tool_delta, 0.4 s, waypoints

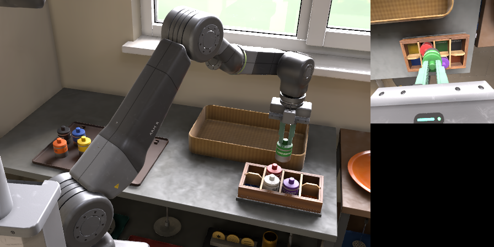R 296 674 1035, -1 100 0, 96 1 -29, 14. Base. Camera 858, 0 51 86, 100 0 0

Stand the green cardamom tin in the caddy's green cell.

R503538523500501500486 B500500500
